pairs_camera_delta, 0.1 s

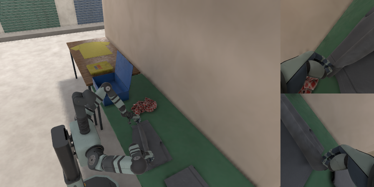R 67 495 1381, 15 75 64, 88 -40 25, 0, tips 15 40 102, 19 50 106, 3 46 104, -10 42 102. L -24 276 1744, 14 75 65, -88 39 -26, 0, tips 14 -37 102, 17 -49 105, 3 -48 104, -10 -43 102. Base. Camera 1330, 2 -80 -59

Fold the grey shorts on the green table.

R: position x=-11 y=+25 z=+11 rotation rx=+0.4 ry=+0.5 rz=-0.7 thumb thumb_x=+1 thumb_y=+21 thumb_z=-12 index index_x=-3 index_y=-19 index_z=-9 middle middle_x=+0 middle_y=-5 middle_z=-3 ring ring_x=+0 ring_y=+0 ring_z=+0 | L: position x=-4 y=+12 z=+6 rotation rx=+0.4 ry=+0.5 rz=-0.7 thumb thumb_x=+3 thumb_y=-21 thumb_z=-12 index index_x=-1 index_y=+17 index_z=-7 middle middle_x=+0 middle_y=+7 middle_z=-3 ring ring_x=+0 ring_y=+0 ring_z=+0 | base forward=+0 left=+0 turn_left=+0.0
